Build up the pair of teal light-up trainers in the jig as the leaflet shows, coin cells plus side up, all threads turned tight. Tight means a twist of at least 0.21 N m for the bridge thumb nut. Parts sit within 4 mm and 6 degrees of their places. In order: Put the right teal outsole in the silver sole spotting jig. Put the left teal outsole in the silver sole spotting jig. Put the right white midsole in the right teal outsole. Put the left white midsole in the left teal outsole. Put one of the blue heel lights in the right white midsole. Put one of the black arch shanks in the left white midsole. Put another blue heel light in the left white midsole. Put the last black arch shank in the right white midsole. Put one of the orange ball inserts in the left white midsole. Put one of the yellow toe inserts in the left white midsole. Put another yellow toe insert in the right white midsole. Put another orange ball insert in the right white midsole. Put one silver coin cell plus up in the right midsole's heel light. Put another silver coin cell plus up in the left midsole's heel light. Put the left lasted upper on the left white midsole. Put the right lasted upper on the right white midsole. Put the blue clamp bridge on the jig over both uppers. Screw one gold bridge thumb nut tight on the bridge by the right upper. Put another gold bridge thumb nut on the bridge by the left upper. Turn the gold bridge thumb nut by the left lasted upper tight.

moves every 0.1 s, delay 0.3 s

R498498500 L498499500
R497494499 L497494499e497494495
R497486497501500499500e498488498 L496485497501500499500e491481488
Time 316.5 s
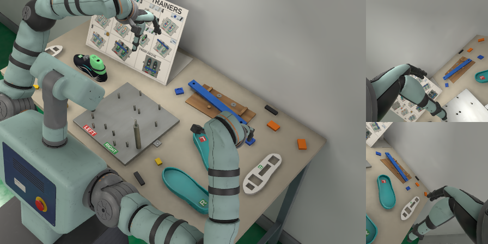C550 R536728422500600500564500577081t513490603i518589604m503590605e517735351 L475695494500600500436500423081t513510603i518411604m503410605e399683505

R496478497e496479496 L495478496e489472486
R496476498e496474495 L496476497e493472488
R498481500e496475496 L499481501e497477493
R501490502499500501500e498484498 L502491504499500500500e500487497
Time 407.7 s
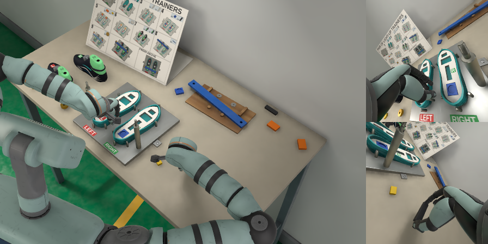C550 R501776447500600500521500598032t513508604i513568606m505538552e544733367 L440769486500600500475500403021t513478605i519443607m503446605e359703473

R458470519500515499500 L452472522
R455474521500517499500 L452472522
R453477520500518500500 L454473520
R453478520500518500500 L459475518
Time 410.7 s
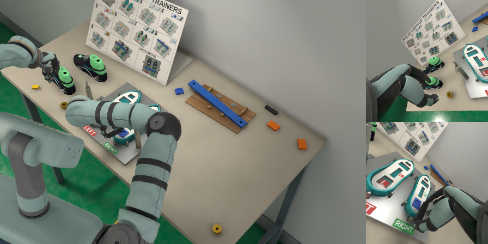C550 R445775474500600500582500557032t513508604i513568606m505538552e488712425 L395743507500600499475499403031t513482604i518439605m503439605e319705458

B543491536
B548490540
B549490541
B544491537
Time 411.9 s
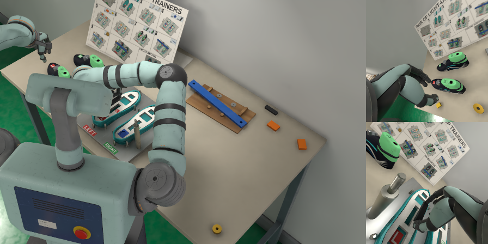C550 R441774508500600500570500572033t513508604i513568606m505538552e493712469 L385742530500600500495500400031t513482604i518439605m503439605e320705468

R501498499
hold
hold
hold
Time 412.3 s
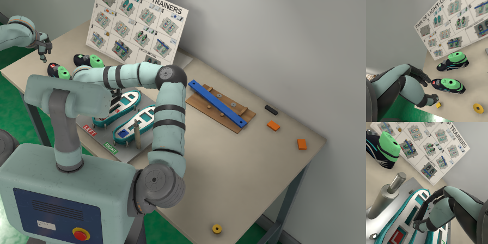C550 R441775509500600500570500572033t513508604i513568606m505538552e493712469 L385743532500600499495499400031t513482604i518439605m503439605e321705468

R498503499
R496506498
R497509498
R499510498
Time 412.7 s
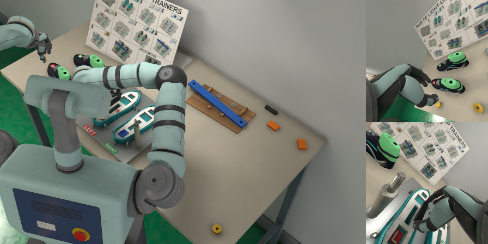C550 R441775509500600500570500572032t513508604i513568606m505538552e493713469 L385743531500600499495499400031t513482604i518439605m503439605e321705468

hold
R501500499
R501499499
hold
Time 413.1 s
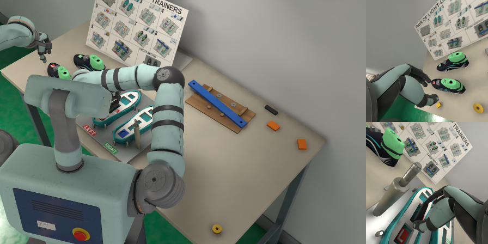C550 R439780508500600500570500572032t513508604i513568606m505538552e491715469 L385743531500600499495499400031t513482604i518439605m503439605e321705468

R501499499
R502503500
R503506501500499500500
R503507501
R502506500
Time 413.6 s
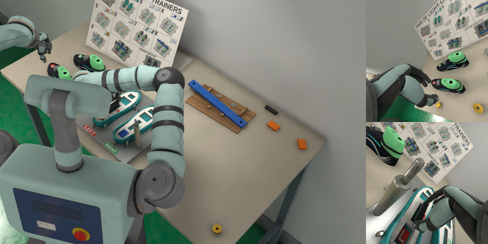C550 R440780509500600500570500572032t513508604i513568606m505538552e492716470 L385743531500600499495499400031t513482604i518439605m503439605e321705468

R501503499
hold
hold
hold
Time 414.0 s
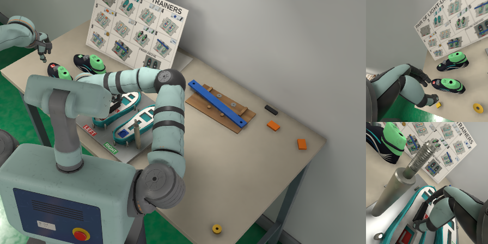C550 R440784509500600500569500572033t513508604i513568606m505538552e492718470 L385743531500600499495499400031t513482604i518439605m503439605e321705468

Rt501509500i500491499
Rt500503500i500497500
Rt500499500i500501500
Rt500499500i500502500
Rt500498500i500502500
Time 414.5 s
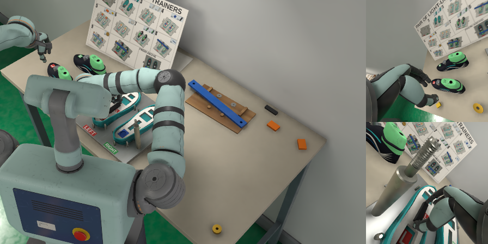C550 R440784509500600500569500572033t513508604i513568606m505538552e492718470 L385743531500600499495499400031t513482604i518439605m503439605e321705468

R501497499t500498500i500503500
R501489499t500495500i500506500m500500502
R503479500500499500500t500497500m500499505
R516476506498492498500i500503500m500498506
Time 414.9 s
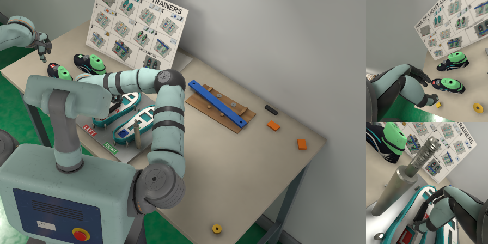C550 R440784509500600500569500572036t513506604i513570606m505538552e492718470 L385743531500600499495499400031t513482604i518439605m503439605e321705468

R530480514497484496500m500499506e535509498
R543491520496479494500m500500505
R551501524496475493500m500501504
R553506525496473492500t500501500
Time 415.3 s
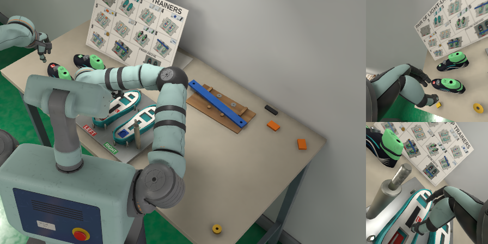C550 R445776512502600498562500578041t513502604i513576606m505536557e501716469 L385743531500600499495499400031t513482604i518439605m503439605e321705468

R553507525497472491500
R552506524499472490500
R551505523500473490500
R549505522501475491500
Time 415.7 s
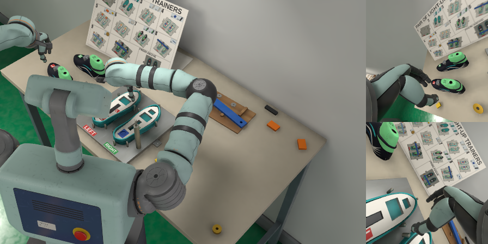C550 R467776523515599495528501596041t513503604i513576606m505537562e522728464 L385743531500600499495499400031t513482604i518439605m503439605e321705468

R544505519501477493500
R533503514501483495500
R521501508501489496500
R510500503501494498500
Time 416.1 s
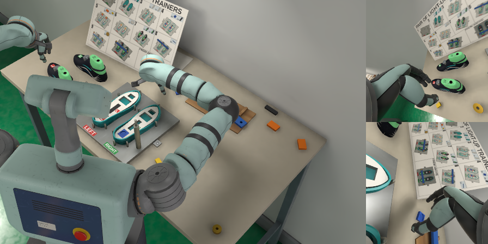C550 R490779533529596503489500599041t513503604i513576606m505537562e535736456 L385743531500600499495499400031t513482604i518439605m503439605e320705468

hold
hold
hold
hold
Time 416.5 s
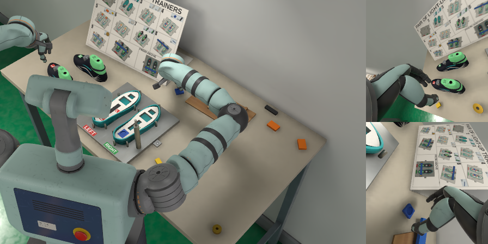C550 R498780537533594509474500597041t513503604i513576606m505537562e538737454 L385743531500600499495499400031t513482604i518439605m503439605e320705468

R500499499
R500501499t500505500i500496500
R500505498i500490500
R501508498
R501508499t500504500i500496500
R501508499t500504500i500498500
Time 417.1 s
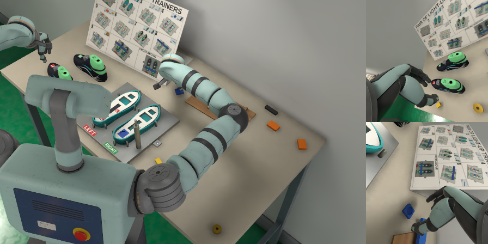C550 R498781537533594509474500597038t513505604i513574606m505537562e538738454 L385743531500600499495499400031t513482604i518439605m503439605e321705468

R501509498t500504500
R500509498t500501500i500498500
R500509499t500507500i500491499m500500499
R501510499t500502500i500499500m500500501
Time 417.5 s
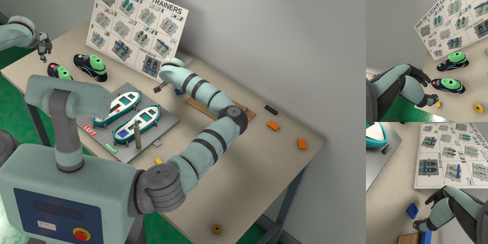C550 R498786537533594509474500597030t513510604i513567606m505537562e538740454 L385743531500600499495499400031t513482604i518439605m503439605e321705468

R500511499i500502500
R500509499i500504500m500500501
R500503499
R500499498
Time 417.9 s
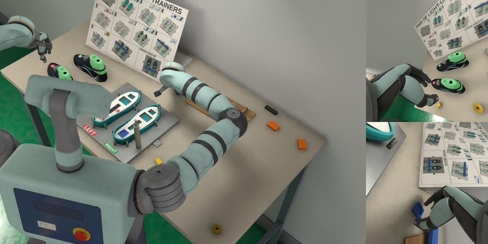C550 R498791537533594508474500597023t513514604i513562605m505537562e538743454 L385743531500600499495499400031t513482604i518439605m503439605e321705468

hold
hold
Rt500505500i500495500
R500499499500499500500
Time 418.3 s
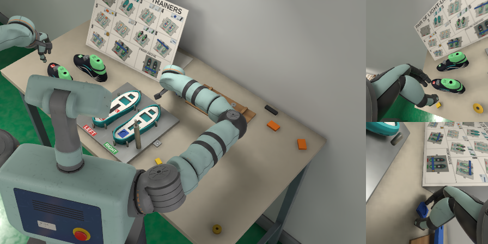C550 R498793537533594509474500597026t513513604i513565605m505537563e538744454 L385743531500600499495499400031t513482604i518439605m503439605e321705468

Rt500505500i500495500
Rt500504500i500495500
Rt500504500i500495500
Rt500504500i500495500
Rt500504500i500495500
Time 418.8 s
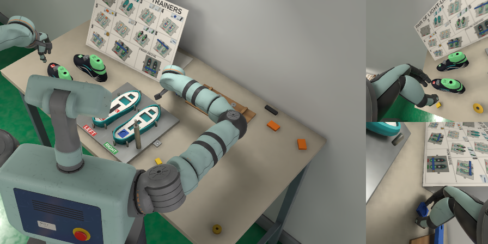C550 R498793537533594509473500596019t513518604i513561605m505537563e538744454 L385743531500600499495499400031t513482604i518439605m503439605e321705468

Rt500501500i500498500
Rt500504499i501495499m500500499
R501497499t500509498i501491497m500500497
R500489499t501511497i502489497
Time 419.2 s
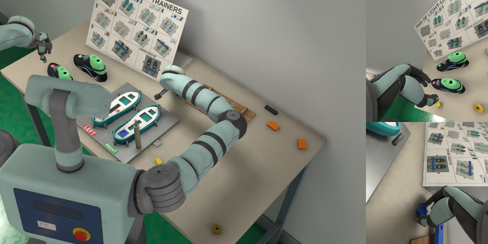C550 R498793537533594509473500596014t513520605i513557606m505537563e538744454 L385743531500600499495499400031t513482604i518439605m503439605e321705468

R498480497i501490497m500500497
R488472491500498500500t501512497i501489497m500500497e499483502
R477467485500495500500
R467468480500492500500m500500497
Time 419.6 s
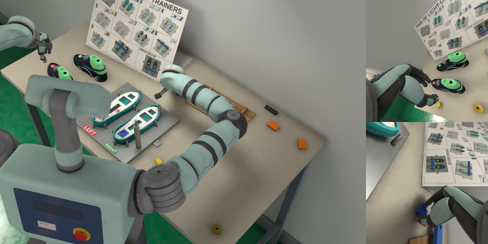C550 R498790537533594509473500596013t513521604i513556605m505537560e538742454 L385743531500600499495499400031t513482604i518439605m503439605e321705468

R459472476500491500500
R456474474500490500500
R456474474499490500500m500500498
R457474474499490500500
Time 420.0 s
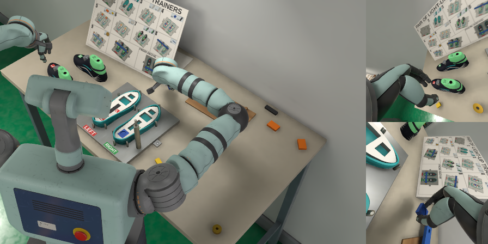C550 R486777530532594512465500594013t513521604i512556605m505537557e537734455 L385743531500600499495499400031t513482604i518439605m503439605e320705468

R456474473500490500500
R456473473500490501500m500501498
R457473474499490501500
R457475474499490500500
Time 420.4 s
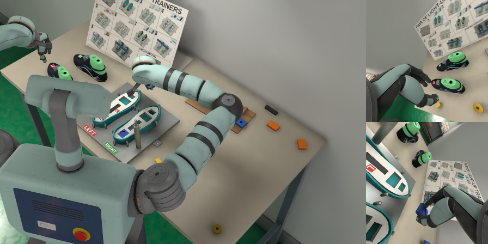C550 R467766520530594517451500587013t513521604i512556605m505537555e530726459 L385743531500600499495499400031t513482604i518439605m503439605e321705468

R457478474500490500500
R456488473500490500500t501510498i502490498
R458503474500490500500t500509498i501492498
R470525481499493501500t500508498
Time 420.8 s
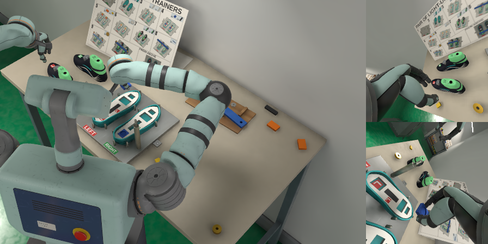C550 R447755509527594521438500579013t513521604i512556605m505538553e520718463 L385743531500600499495499400031t513482604i518439605m503439605e321705468

R484543489499496501500t500509498i501491498
R494547494500498501500t500508498i501492498
R499542497t500505499i501495499m500500501
R501531498m500499502
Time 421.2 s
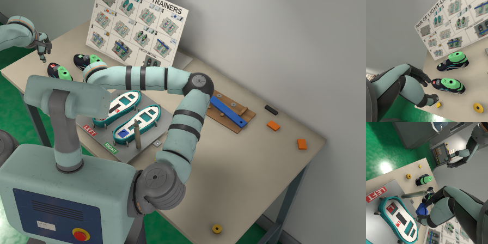C550 R431762500525594524429501571013t513521604i512556605m505538553e511722468 L385743531500600499495499400031t513482604i518439605m503439605e321705468

R501520498
R500508498
Rm500500501
R501499499
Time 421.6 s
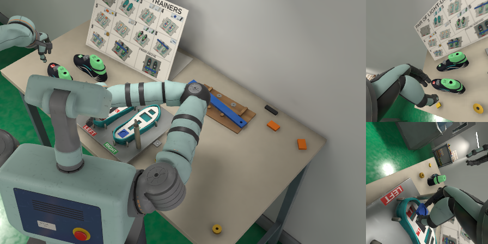C550 R430779499524594524428500570013t512521604i513556605m505537554e511732469 L385743531500600499495499400031t513482604i518439605m503439605e321705468

hold
hold
hold
R502502498
R503506498501500500500
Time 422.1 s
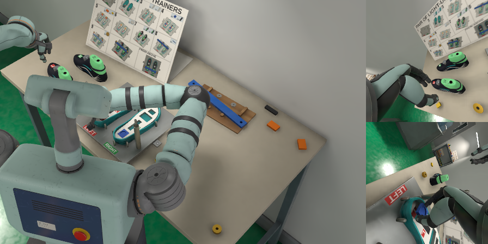C550 R430780499524594524428500570013t512521604i513556605m505537555e511733469 L385743531500600499495499400031t513482604i518439605m503439605e321705468

R502507499
R501505499
R501503499t502506499i501493498
Ri501492498
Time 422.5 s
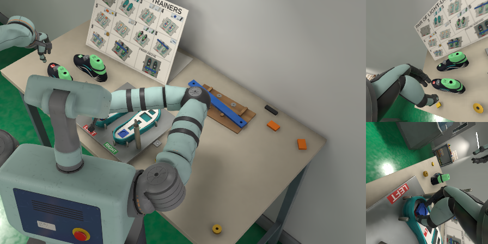C550 R430783499524594525428500570013t512521604i513557605m505537555e511735469 L385743531500600499495499400031t513482604i518439605m503439605e321705468

Rt503507499i501491498m500500499
Rt503508499i501490498
R502500498t503510498i502489497m500501498
R502498498i502488497
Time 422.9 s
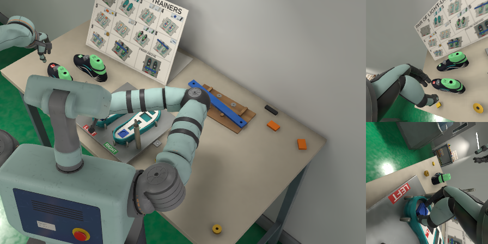C550 R430784499524594525428500570012t512522604i513557605m505537555e511735469 L385743531500600499495499400031t513482604i518439605m503439605e321705468

R501497497500501501500
R501498497501502501500m500500499
R501500497
R501501497
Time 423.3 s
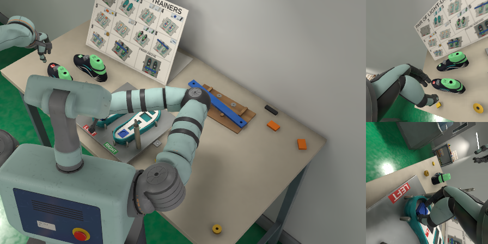C550 R431783499524594525429500570012t512523604i513557605m505538553e511735469 L385743531500600499495499400031t513482604i518439605m503439605e321705468

hold
hold
R501499499
hold
